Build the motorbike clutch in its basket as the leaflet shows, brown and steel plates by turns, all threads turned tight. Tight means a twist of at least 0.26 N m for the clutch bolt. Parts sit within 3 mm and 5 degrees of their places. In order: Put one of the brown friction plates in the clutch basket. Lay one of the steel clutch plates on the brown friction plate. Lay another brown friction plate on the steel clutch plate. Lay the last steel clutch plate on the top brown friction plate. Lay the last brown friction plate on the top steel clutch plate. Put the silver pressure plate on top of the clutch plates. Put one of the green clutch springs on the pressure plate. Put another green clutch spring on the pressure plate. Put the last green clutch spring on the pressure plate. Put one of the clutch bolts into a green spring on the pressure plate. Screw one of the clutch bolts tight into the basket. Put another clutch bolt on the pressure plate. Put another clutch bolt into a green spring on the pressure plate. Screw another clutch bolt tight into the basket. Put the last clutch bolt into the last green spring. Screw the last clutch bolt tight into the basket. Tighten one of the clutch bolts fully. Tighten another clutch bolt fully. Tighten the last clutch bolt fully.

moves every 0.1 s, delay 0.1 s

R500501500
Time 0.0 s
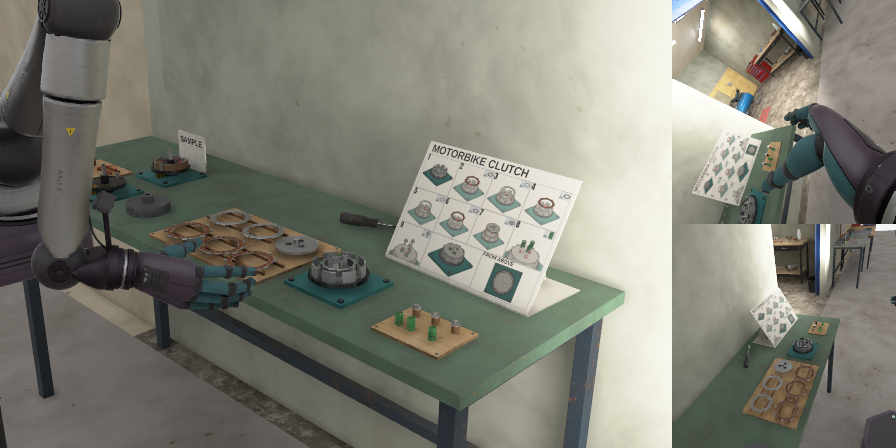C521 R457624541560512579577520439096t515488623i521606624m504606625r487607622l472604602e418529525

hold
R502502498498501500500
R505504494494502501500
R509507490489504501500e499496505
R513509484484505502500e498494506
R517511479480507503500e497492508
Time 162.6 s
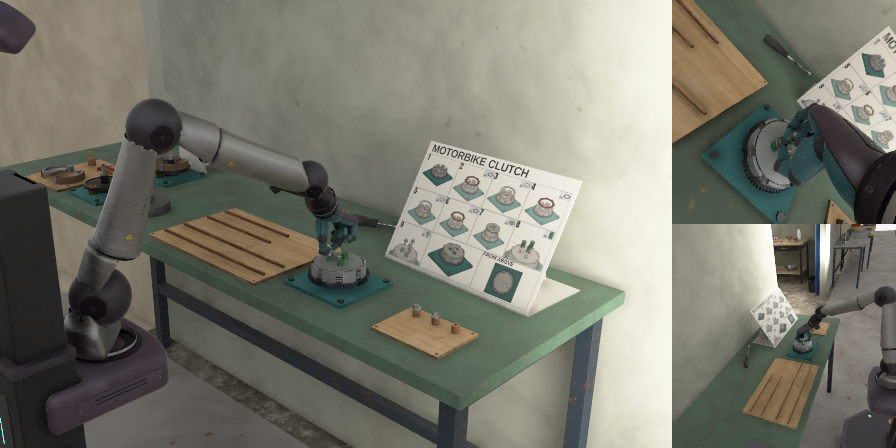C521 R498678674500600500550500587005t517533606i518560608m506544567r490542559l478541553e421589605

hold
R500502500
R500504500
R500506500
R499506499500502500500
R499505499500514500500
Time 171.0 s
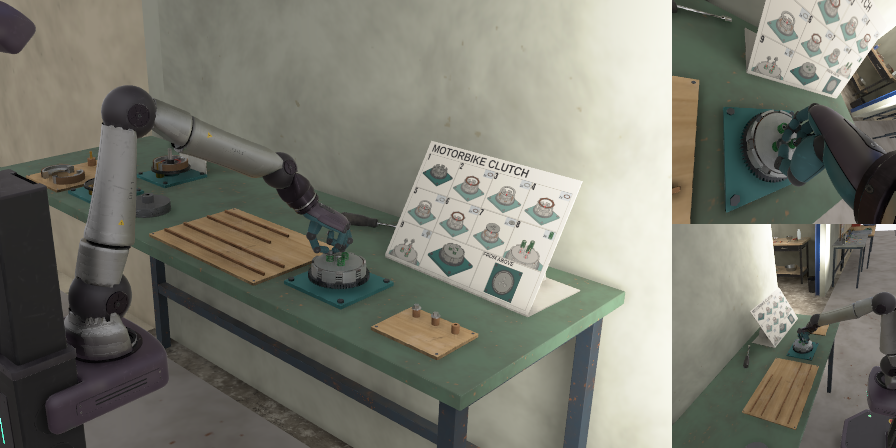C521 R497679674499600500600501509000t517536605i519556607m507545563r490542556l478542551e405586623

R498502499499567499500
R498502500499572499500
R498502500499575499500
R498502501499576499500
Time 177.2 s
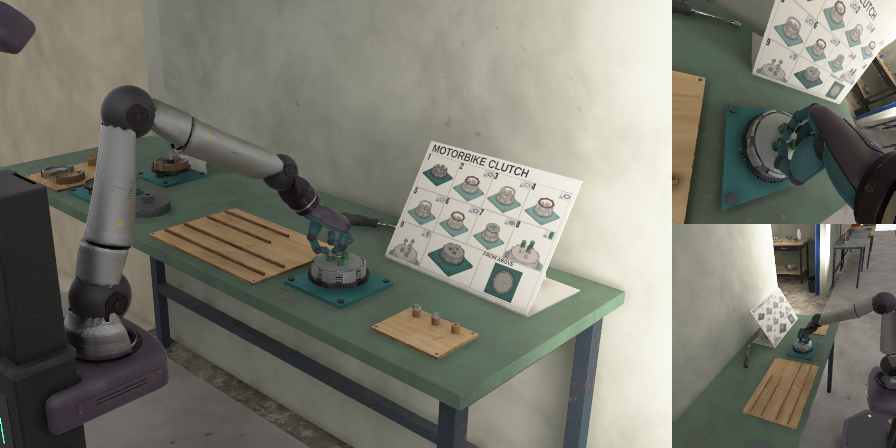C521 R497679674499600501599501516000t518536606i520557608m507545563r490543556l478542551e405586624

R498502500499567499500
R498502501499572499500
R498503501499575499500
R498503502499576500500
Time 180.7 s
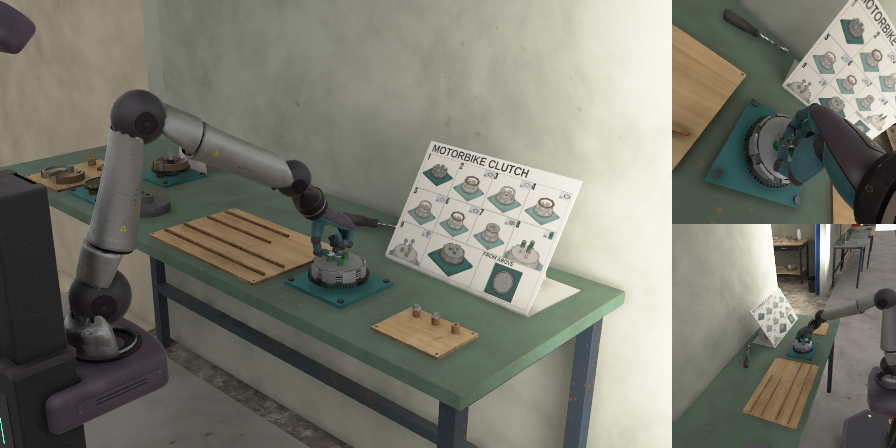C521 R497679674500600499572501569005t517533606i518562608m507544572r490540565l478539558e413587612

R501499502501436500500
R500499502502429500500
R500499501502426500500i500498499
R499500500501425501500i500499500m500500501
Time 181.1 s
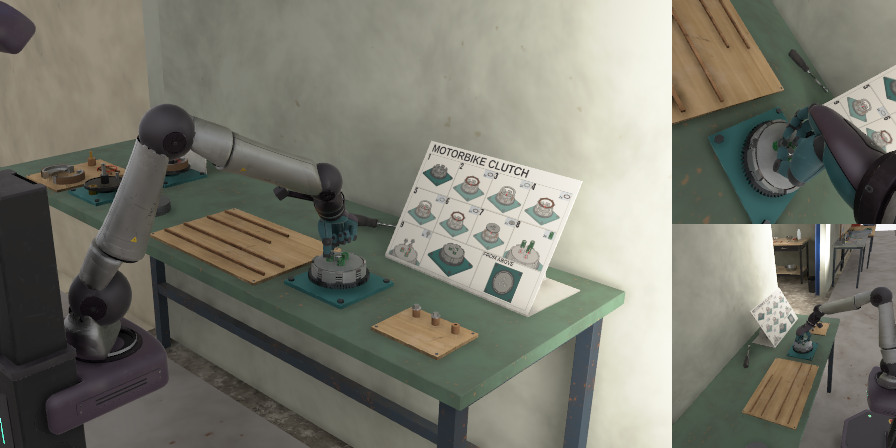C521 R498679675500600499515501599005t517532606i519561607m507544572r490540565l478539558e429592605

R499502500500425501500i499501500r500500501l500500501
R499503499499425501500i499501501m499500502
R499504499499433501500t500505501i500496501r500500501
R499504499499455501500
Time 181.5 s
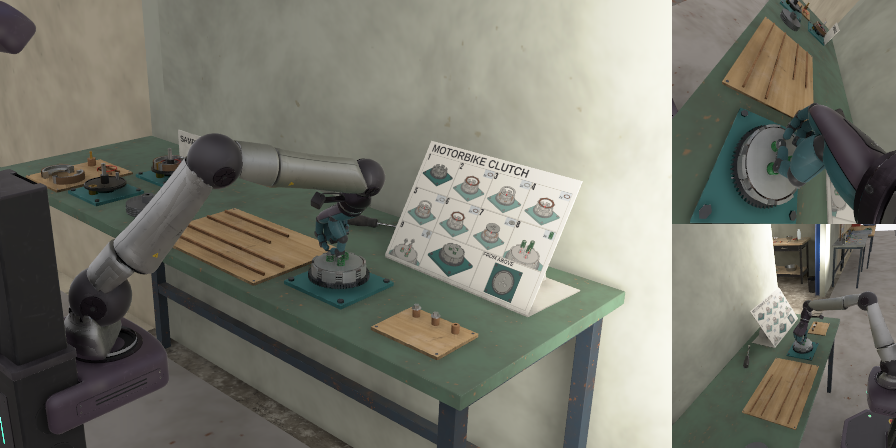C521 R497678676501600501437500577004t517533606i518561607m507544573r490540565l478539559e449606606

R499503499499476501500i501495500
Rt500499499i500499499
Rt501502497i501496497m500500499r500500499l501500499
Rt501506496i501493496m500500497r500500497l501500497
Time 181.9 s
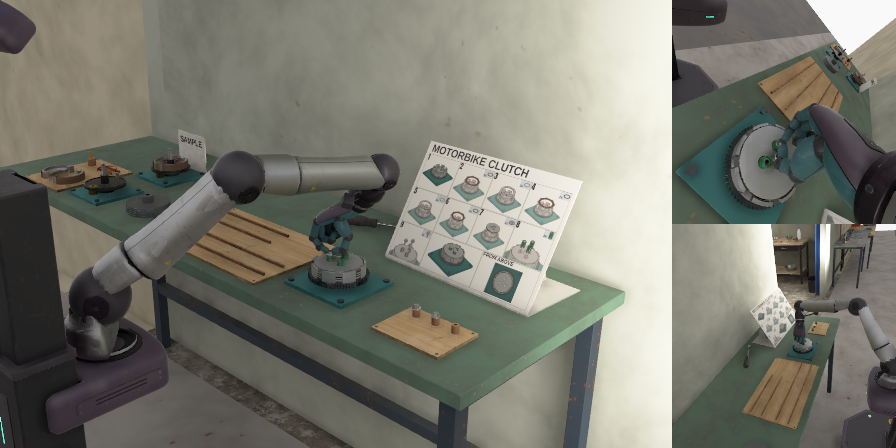C521 R497679675499600501412499547000t517536607i519557608m506543574r490540566l478539559e456614612

R500502499499509500500t501508496i501491496
R500502498499530499500m500500497r500500497
R501502498500552499500t501508496i502491496m500500497r500500497l500500498
R501502498500568500500m500500497l500501498
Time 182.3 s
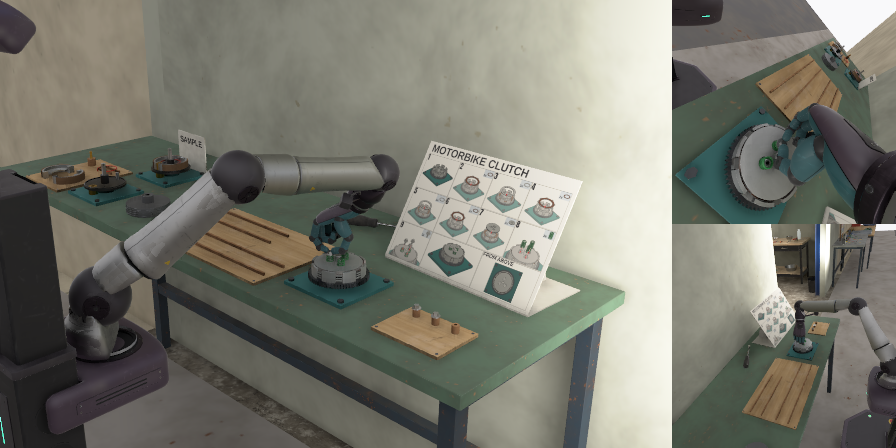C521 R497679676499600500416499554000t518536606i518557608m506544571r490540563l479539556e455613611

R501502497500574500500m500500497r500500497l501501498
R501502497500576500500t501509496m500500497r500500497l500501498
R500503496500575500500
R499503496500573500500m500500497r499501498l500500498
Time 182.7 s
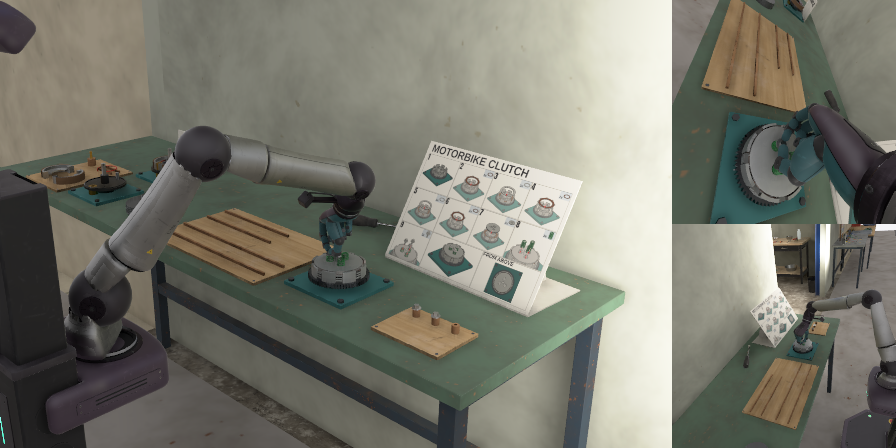C521 R498679675500600500476500597000t518535606i520556608m506544567r491540559l479540554e439598603

R499503496500570500500
R499503497500562500500
R498503497500553499500m500501498r500501499l500501499
R498503498500547499500
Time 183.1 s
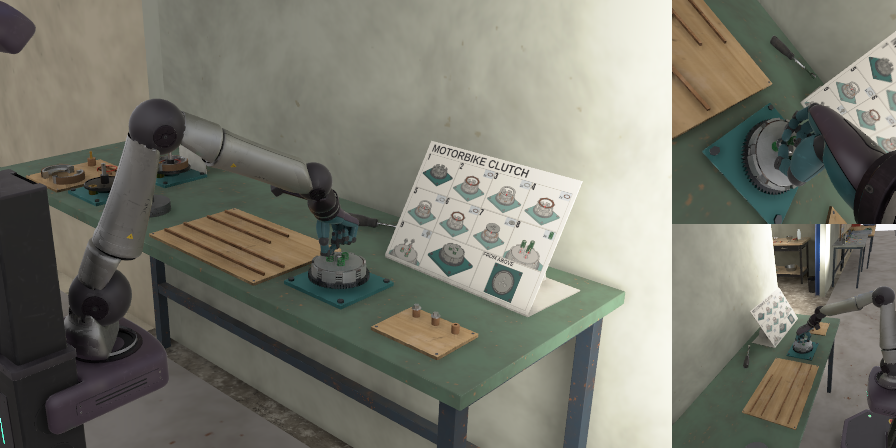C521 R498679675499600499552501586000t517536606i520557608m506544564r490541557l479541552e420588608

R498503498500544499500
R498503499500543500500i501491495r500501499
R498503499500543500500
R498503499500544500500
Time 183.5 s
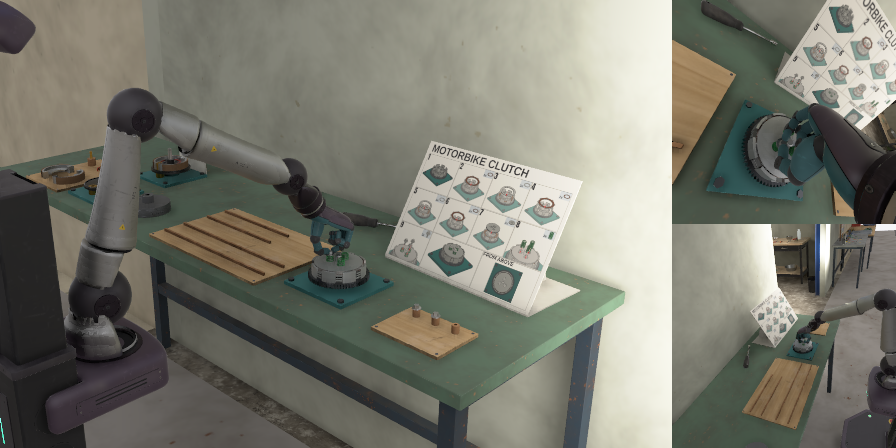C521 R498679674499600500587501550000t518536606i520557608m506545563r490542557l478542551e409586617

R498503499500549499500
R498503499499555499500
R498503499499562499500
R498503500499568499500
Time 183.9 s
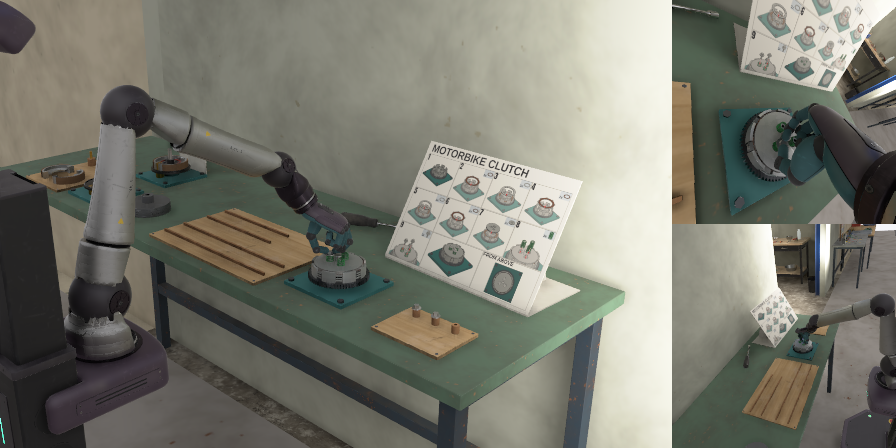C521 R497679674499600501600501500000t518536606i520557608m506545563r490542556l478542551e404587628

R498502500499572499500
R498502501499575499500
R498502501499576500500
R498503502499576500500
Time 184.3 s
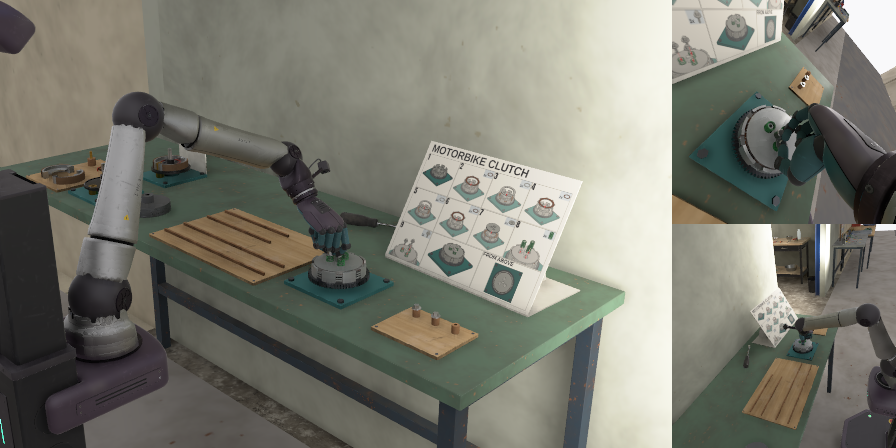C521 R497679674500600501572501430000t517535606i520556608m506545563r490542556l478542551e405595646

R499503502499561500500
R499503501499538500500
hold
hold
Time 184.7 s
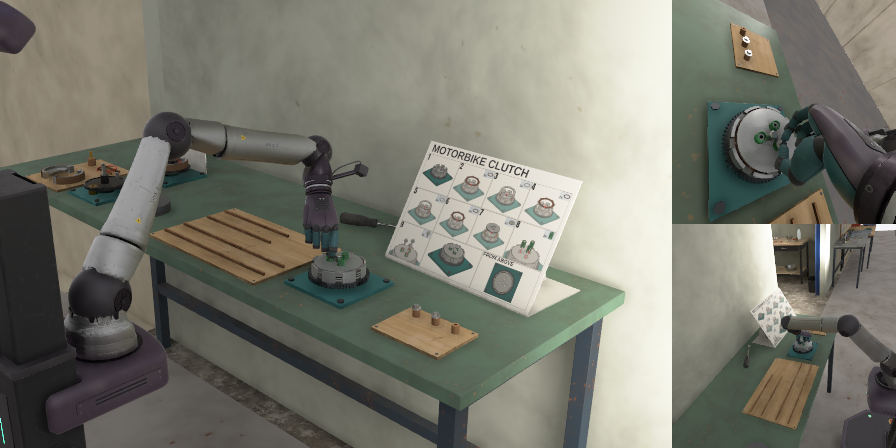C521 R496679674501600500509500400000t517535606i520557608m506545563r490542556l478542551e416608659

hold
hold
Rt502506497i500494497r500501500
Rt501502499i500498499r500501500
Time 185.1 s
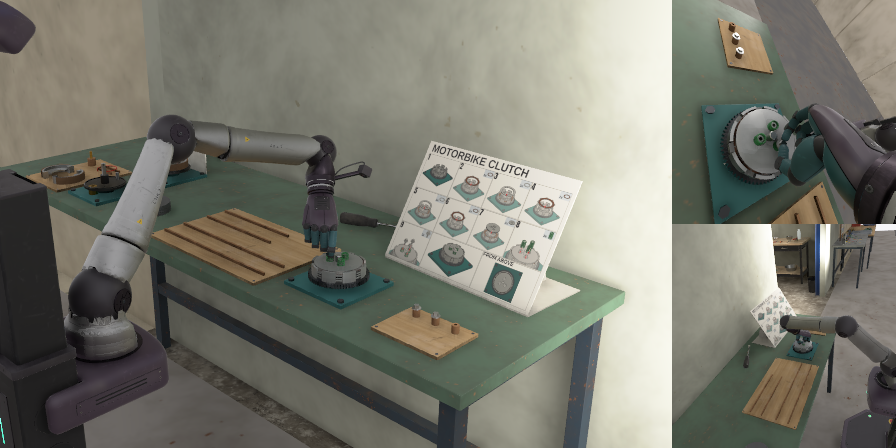C521 R496679674500600500504500400000t517535606i520557608m506545563r490542556l478542551e417609660

Rt500499500i500501500r500499500
Rt499497501i500503500r500499500
hold
Ri500502501
R500501499500495500500t500498500i500502501
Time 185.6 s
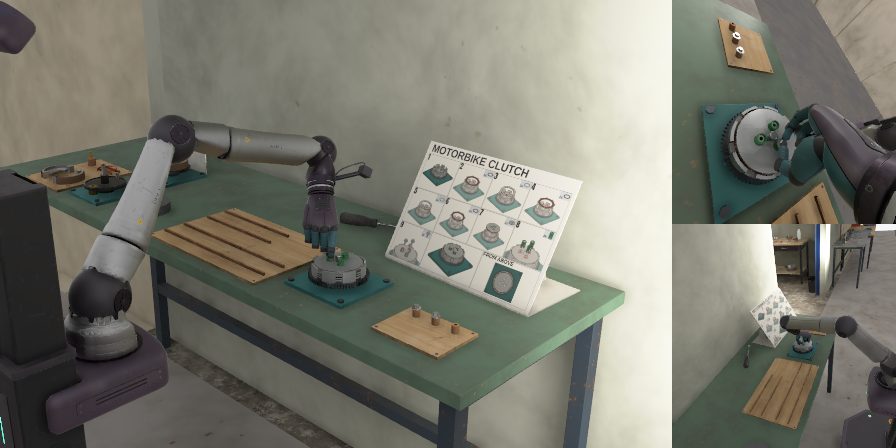C521 R496679674500600500504500400003t517534606i519558607m506545563r490542556l478542551e417609660

R500500499500475500500
R500499498500452500500e472468473
R500499498500435500500
R500499498499427500500t500501500i500501501
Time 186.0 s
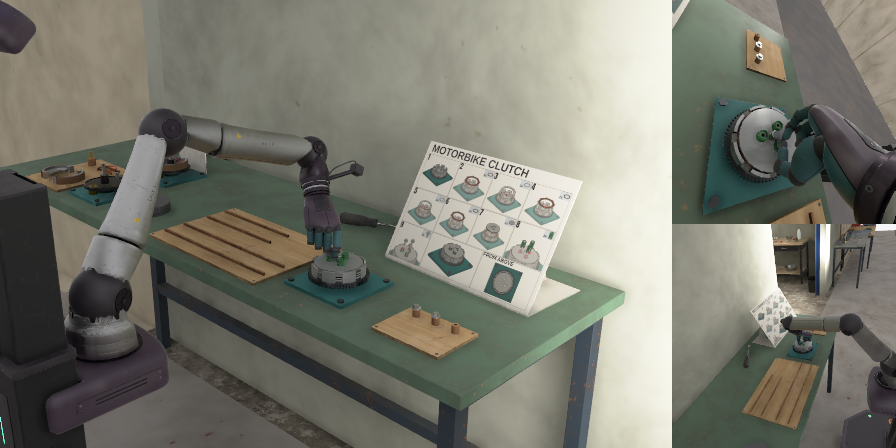C521 R497679674500600500534500406005t517532606i519560608m506545563r490542556l478542551e413605657

R500500499499425500500i500502500m500499503r500499502l500499501
R500500500500425499500t501502500i500501500
R501500500500430499500l500500501
R500500500501434499500m500500503r500500502l500500502
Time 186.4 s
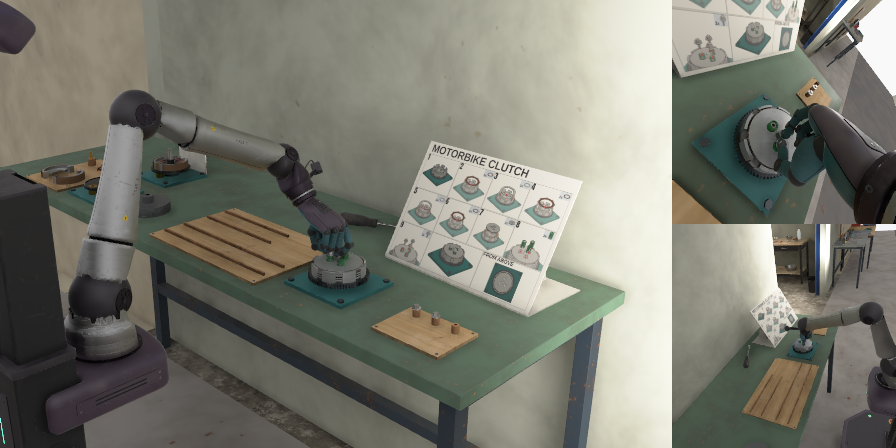C521 R497679674499600500592501461004t517533606i519561608m506544565r490541558l478541552e404592640

R500500500501441499500i499500500m500500503
R501500500501448499500m500500503r500500502
R501500500501454499500m500500502r500500502l500500502
R502500500501457499500t500499500
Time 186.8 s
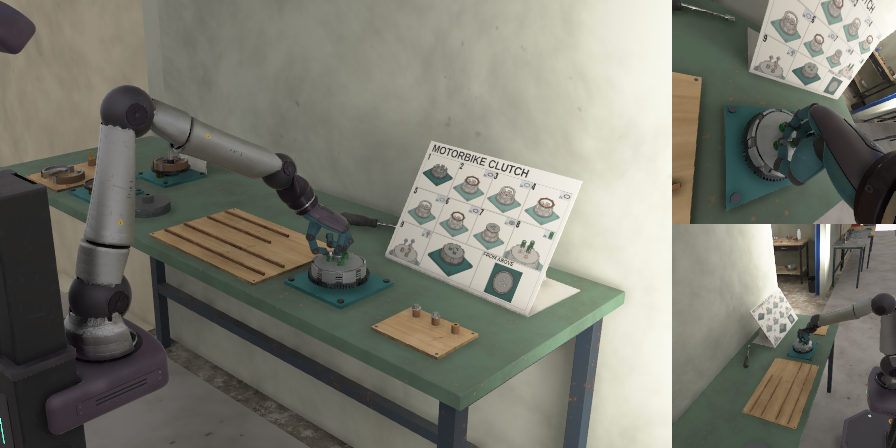C521 R497679674499600499597501524004t517534606i518562608m506544569r490541560l478541554e405587624

R502500499501458499500t500499501i500498500
R502500499501458499500r500500501l501499501
R501500500501457499500i500498499
R501500501501452500500
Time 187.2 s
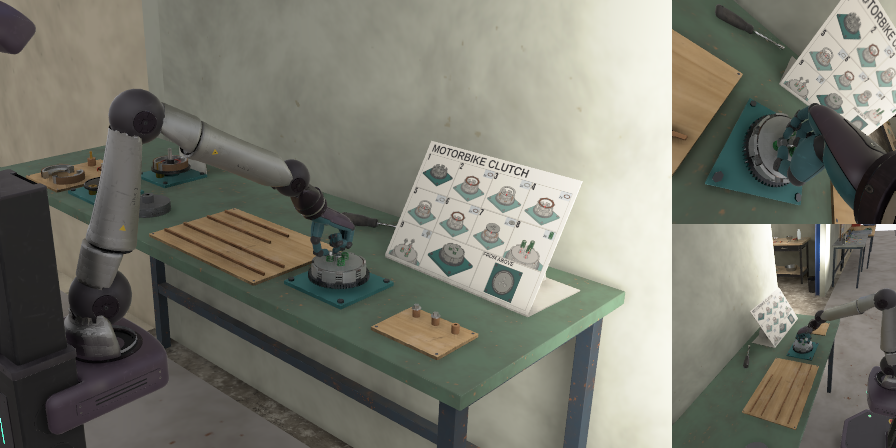C521 R497679674500600499575501566004t518533606i518562609m506544569r490541562l478540556e411586615

R500500502501443500500i501498499
R500500502501435500500i501498499
R500500501502429500500i501498499
R500500501502426501500t499500500
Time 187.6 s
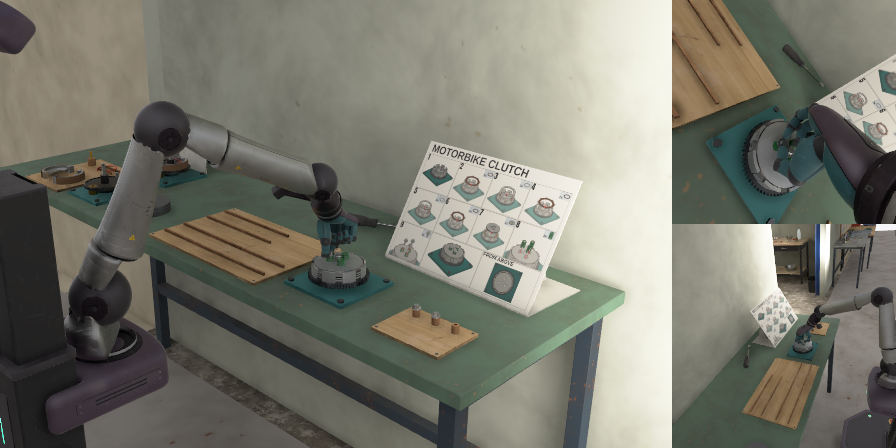C521 R497679675501600499523501597004t518533606i519561608m506544569r490541562l479540556e424590607

R500500500501425501500
R499501500500424501500i500501501
R499503499500424501500t501500500i499501501m500500502r500500502l500500501
R499504499499435501500t501504500i500496500m500500505r500499504l500499504
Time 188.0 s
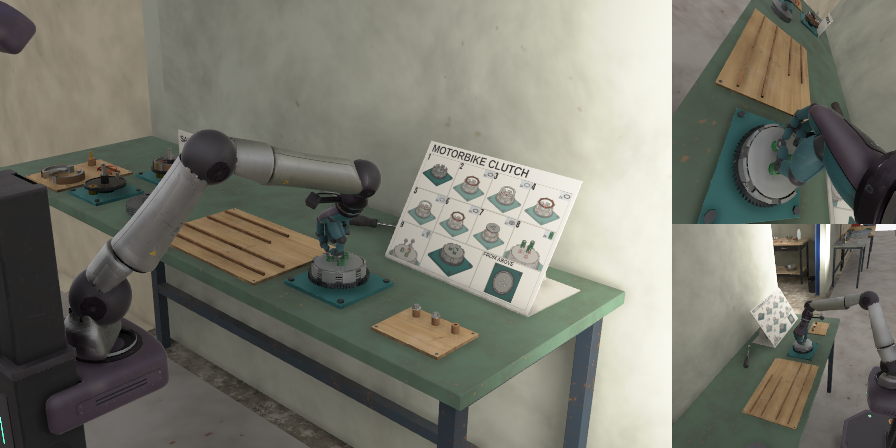C521 R497679676501600501443500582004t517533606i519560608m506544569r490541562l479540556e444602605

R499504499499457501500t501505500i500495500
Ri500499500
Rt500501499i500499499l501500500
Rt500502498i500498498m500500498r500501498l501501498
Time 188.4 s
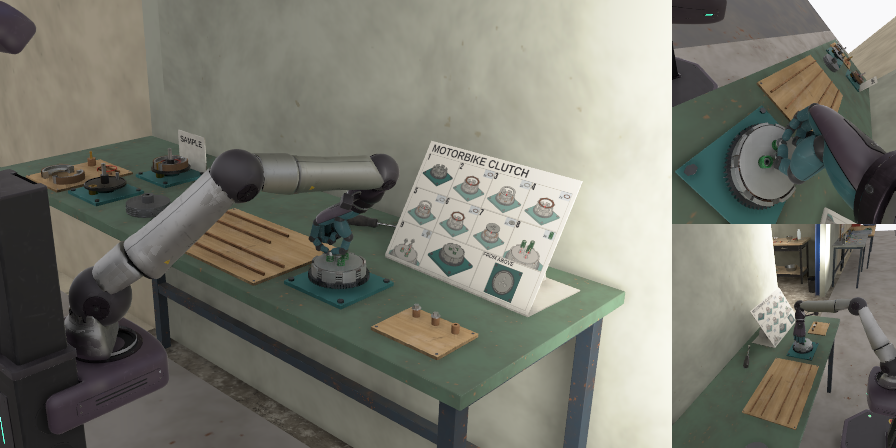C521 R497679676500600501412500547000t518536607i519558608m506543574r490540566l478539560e455613612

R499502499t500502498i500496498m500500497r500500497l501500497
R500502499499510500500m500500497
R500501499499532500500t501503499m500500497r500500497l500500498
R501501498500554500500t501504498i501496499m500500497l500501498
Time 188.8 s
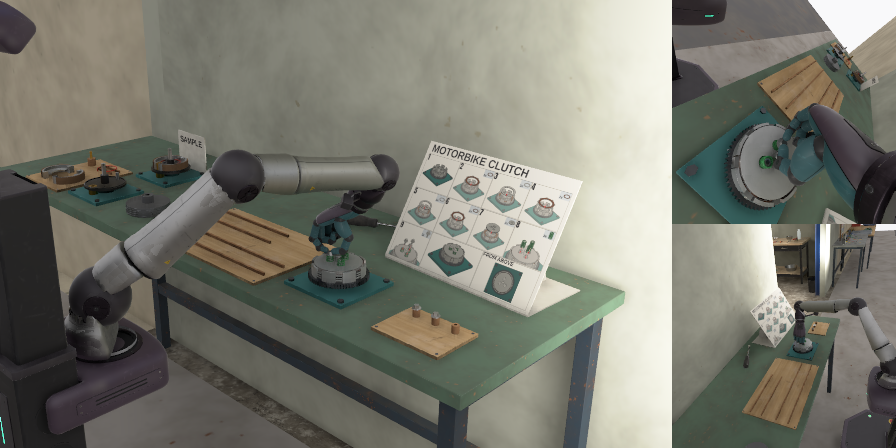C521 R497679676500600500414500550000t517536606i519557607m506544571r491540563l479539557e455614612

R501501497500568500500t501505498m500500497
R501502497500574500500t501506497i501495498m500500497r499501498l500501498
R500502497500576500500
R500502497501576500500t501508497i501493497m500501498r500501498l500500498
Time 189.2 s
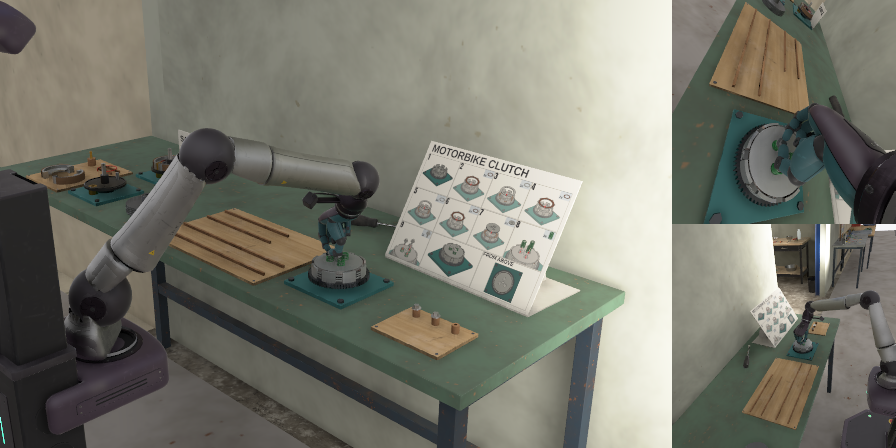C521 R498679675500600499469501595000t517536606i519557607m506544567r490541560l479540555e443602604

R499502496501574499500
R499502497500570499500t501509496i501492496m500501498r500501498l500501498
R499502497500561499500
R498503498500552499500m500500498r499501498l500501498
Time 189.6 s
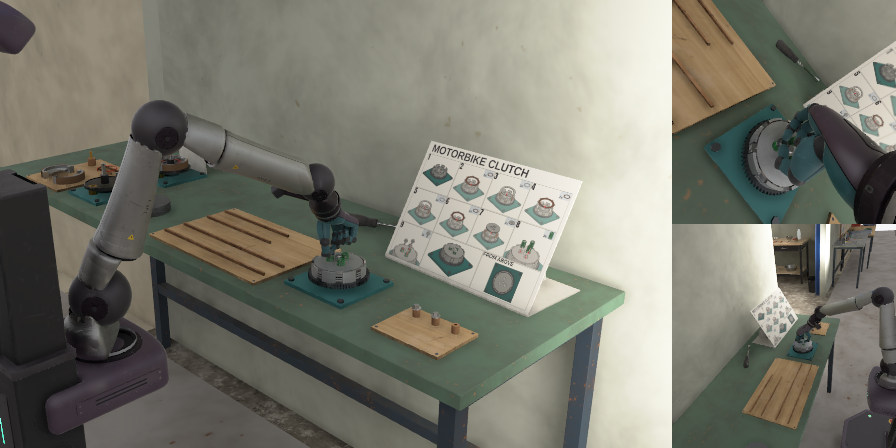C521 R498679674500600499547501588000t517536606i518557607m506545565r490542558l478541553e423590607

R498503498501546499500
R498502498500543500500
R498502499500543500500m500500499r500501499
R498502499500543500500
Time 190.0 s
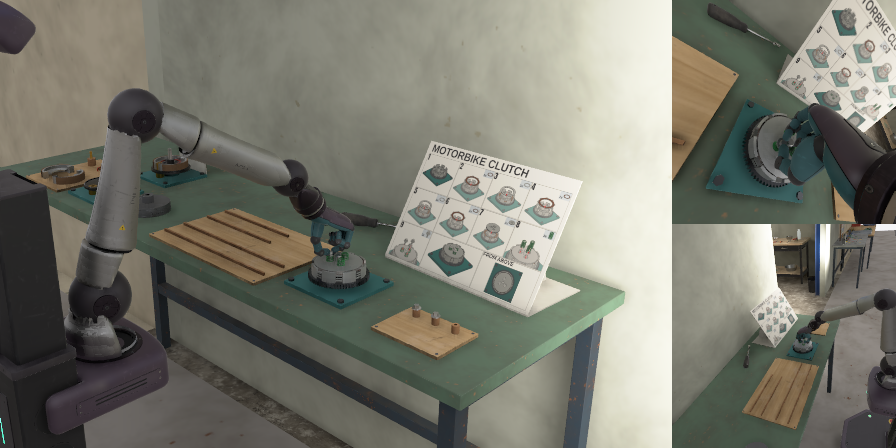C521 R497679674499600500585500553000t517536606i518557607m506545564r490542557l478541551e410586615

R498503499500545499500
R498502499499550499500
R498502499499555499500
R498502499499563499500
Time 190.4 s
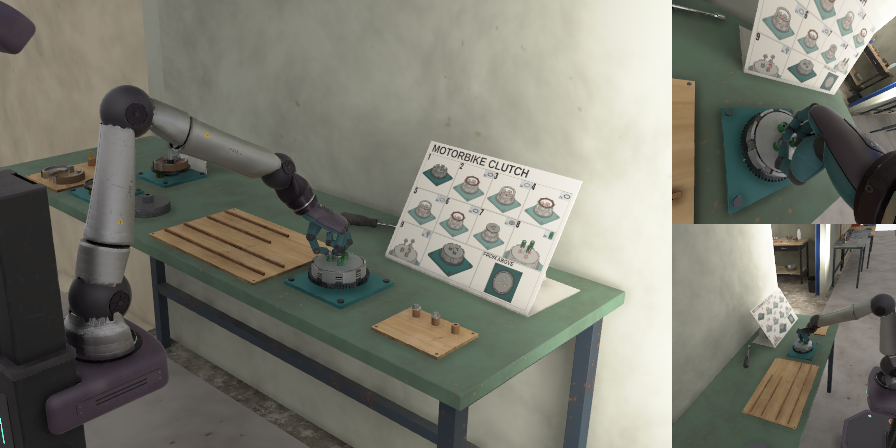C521 R497679674499600501600501504000t517536606i518557607m506545563r490543556l478541551e404587625

R498502500499569499500
R498502500499573500500
R498502500499575500500
R499502501499575500500
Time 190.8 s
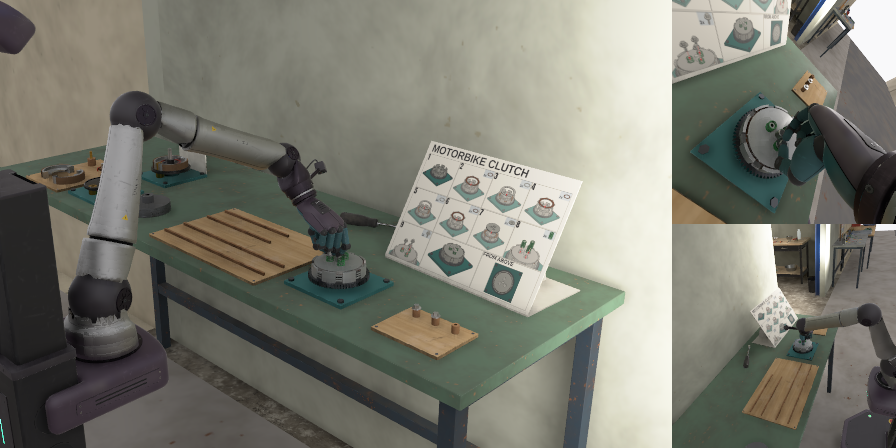C521 R497679674500600501576501435000t517536606i519557607m506545563r490543556l478541551e404593643

R499502501499574500500
R499502501499556501500
R499502501499534501500
hold
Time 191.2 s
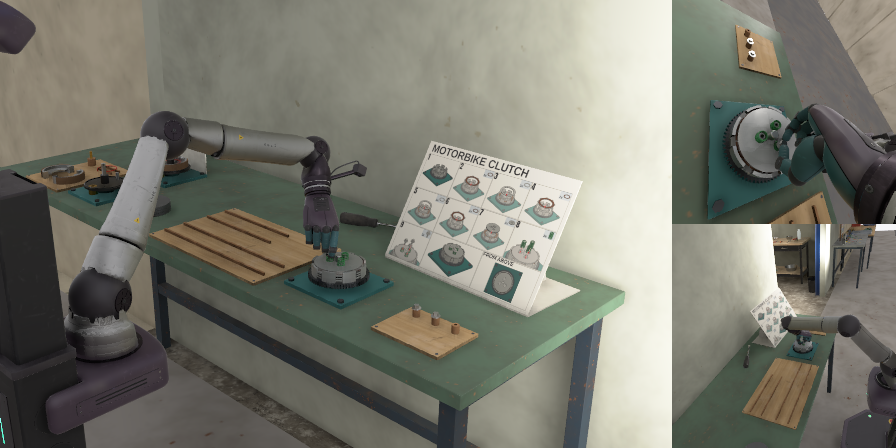C521 R496679674501600500512500401000t516536606i519557607m506545563r490543556l478541551e414607659

hold
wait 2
Rt502506498i501495498
Rt500501500i500499500
Rt500498500i500502500
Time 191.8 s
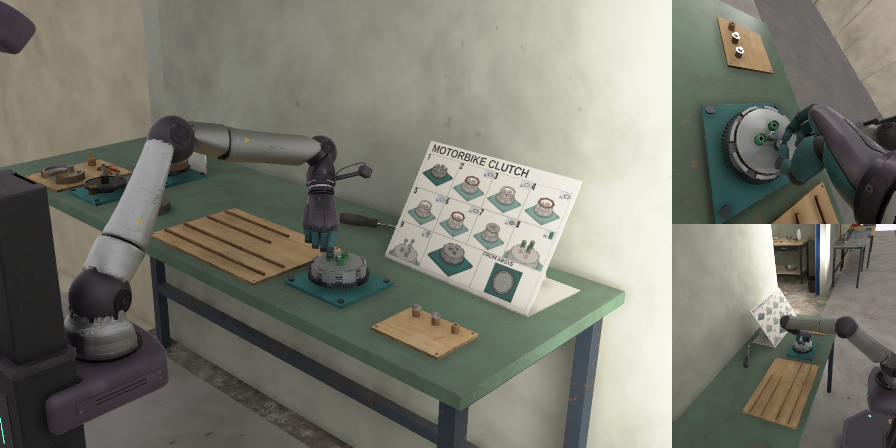C521 R496679674500600500504500400000t516536606i519557607m506545563r490543556l478541551e416610661

Rt500497501
Rt500498500i500502500
hold
R500501499500491500500
R500500498500470500500i499501501
R500499498500448500500
R500499498500433500500i499502501
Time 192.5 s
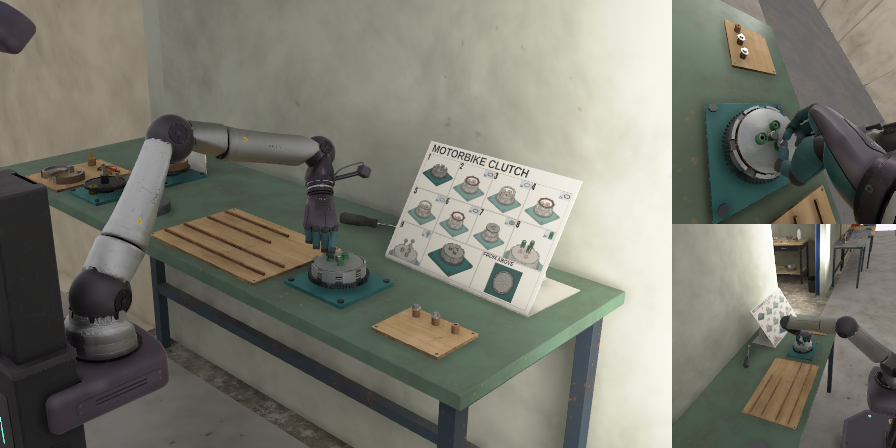C521 R496679674500600500513500401004t516533606i518559607m506545563r490543556l478541551e415608660

R500500498500427500500
R501500499500425500500i500500499
R500500499500426499500i500499500
R500500500500430499500i500499500
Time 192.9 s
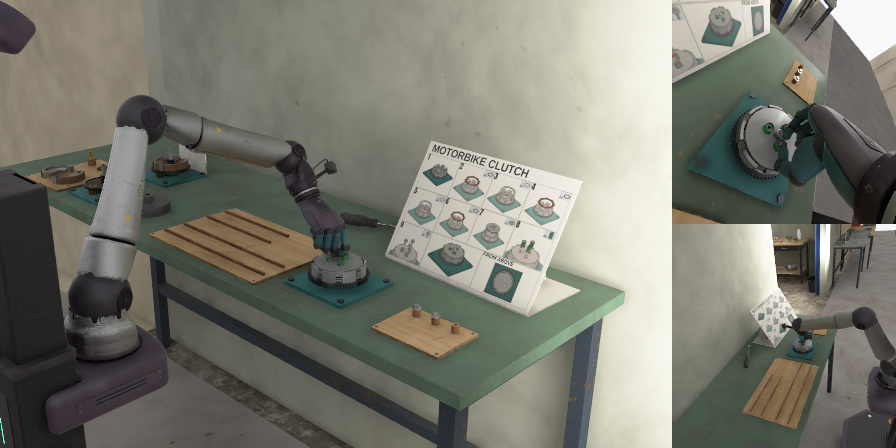C521 R497679674499600500578501437005t516533606i518560608m506545563r490543556l478541551e404595645

R500500500500435499500
R500501500500442499500t500501500
R501501500501449499500
R501500499501455499500
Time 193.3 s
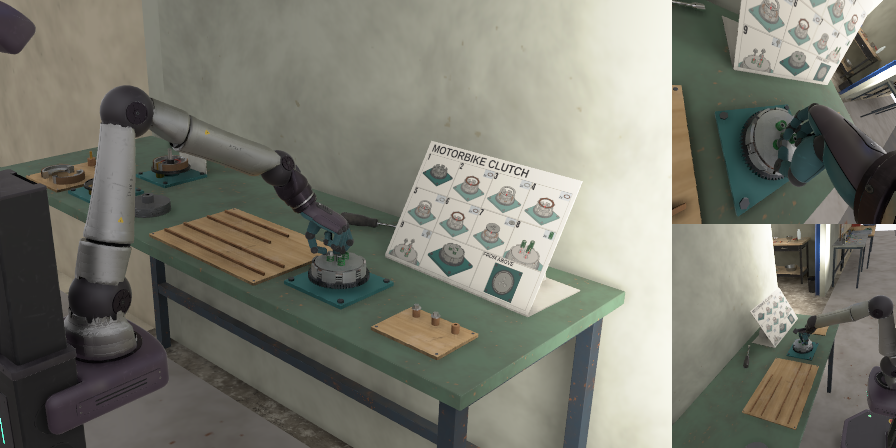C521 R497679674499600499600501507004t516533606i518559607m506545563r490543556l478541551e403587628

R501500499501458499500
R501500500501458499500
R501501500501457499500
R501501500500456499500
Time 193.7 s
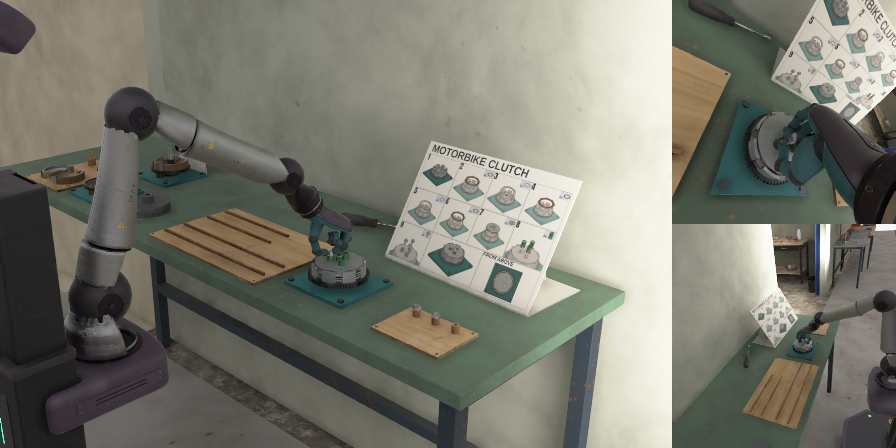C521 R497679674499600500585501553004t516534606i518559607m506545563r490543556l478541551e409586617

R501500501501450500500
R501500501501442500500e549516472
R501500502501433500500
R501500501501428500500
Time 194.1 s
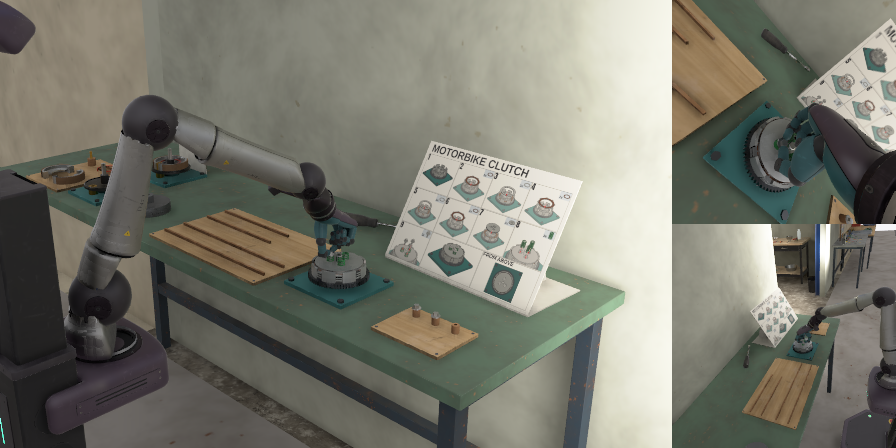C521 R497679674500600499546501589003t516534606i518559607m506545563r490543556l478541551e420589609

R500500501501425500500
R500501500501425500500
R499502500500425501500
R499504499500425501500t501501500i500499500m500499506r500499504l500499504
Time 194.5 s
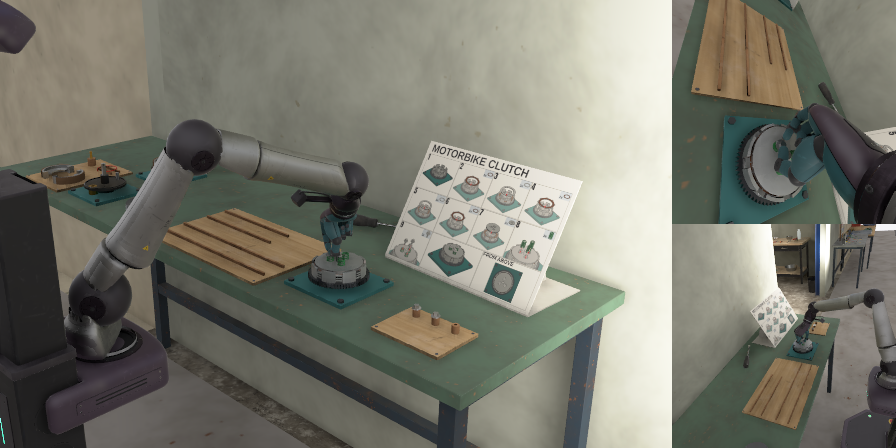C521 R497679675501600500467500594003t516534606i518559608m506545563r490543556l478541551e440599604

R499504499499439501500t501504500i500495500m500499511r500497510l501498508
R499504499499462501500t501504500l501498508
Rt501499500i500499500
Rt501502498i501497498m500500501r500500501l500500501
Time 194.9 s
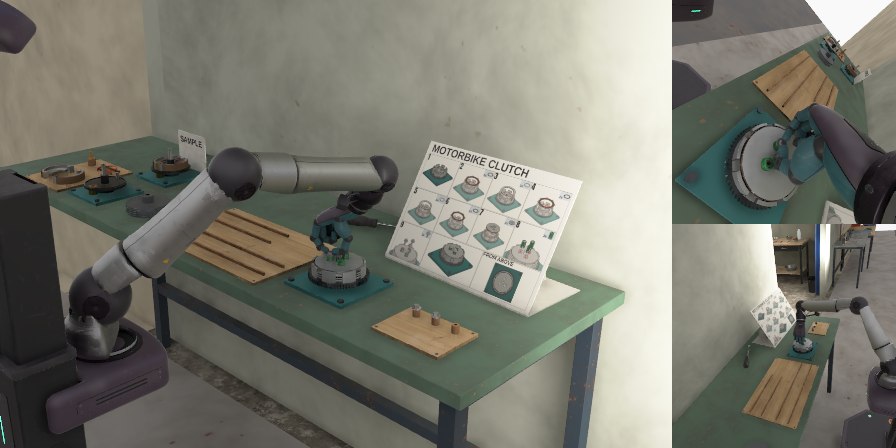C521 R497679676500600502414499551000t517535607i518557608m506543572r490540565l479539558e455613611

Rm500500498r500501498l500500498
Rt500504498i501496498m500500497r500500497
R500502498499514499500t500503499m500500497r500500497l501500497
R500502498499535499500m500500498r500500497
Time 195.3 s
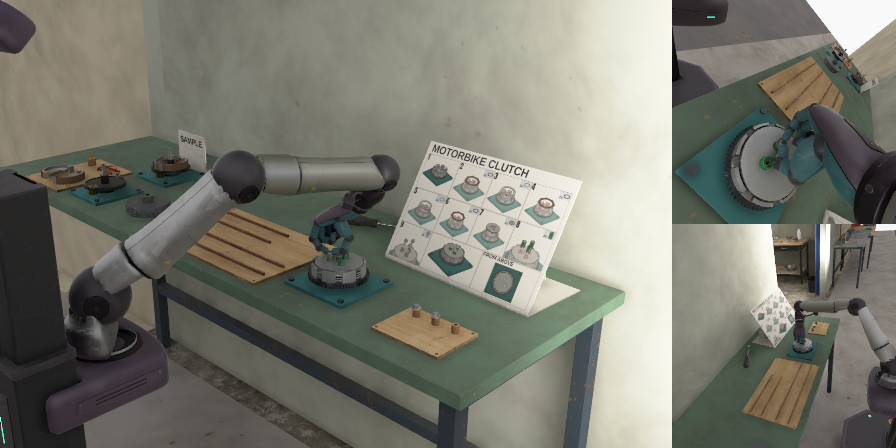C521 R497679676499600501412499547000t518535605i519557608m506543572r490540564l478539558e456614613

R501502498500556499500m500500498r500501498l500501498
R501503498500568500500t501504499r500501498
R501503497500573500500
R500503497500574500500i500496499m500500498r500501498l500500499
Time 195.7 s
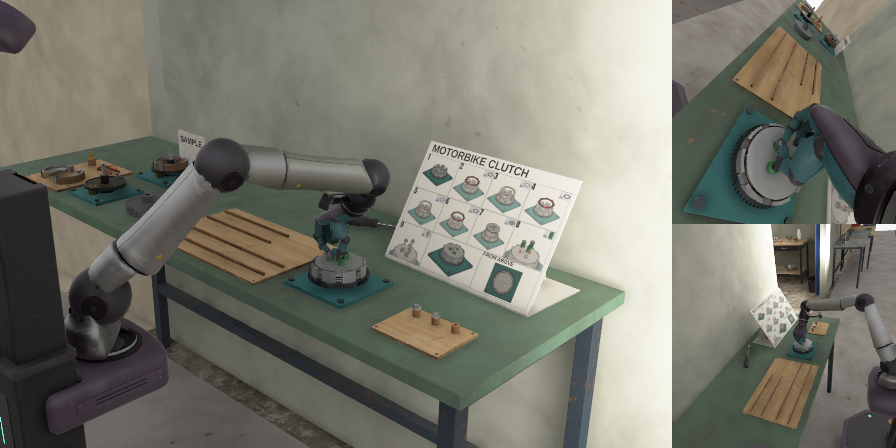C521 R498679675500600500443500582000t517535605i519557607m506544569r490541561l478540555e447605606

R500503496500575500500t502505498i501496498
R499503496500574500500
R499504496500569499500t502507498i501495498m500501498r500500499l501501499
R498503497500560499500
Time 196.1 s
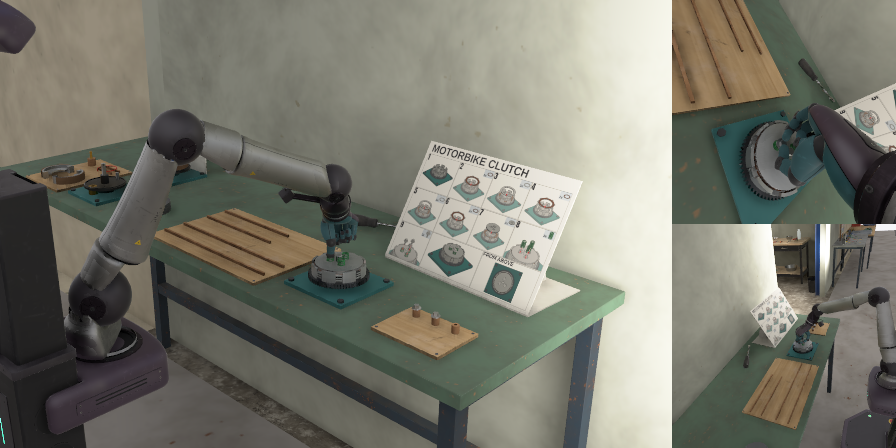C521 R498679675499600499521501598000t517536605i519556607m506544567r490542560l478540555e428592605

R498504497500552499500t502507497i500493497m500501498r500501498l500501498
R498504498501547499500
R498504498501544499500t502508496i501492496m500500498r500501498l500500498
R498504499500543499500
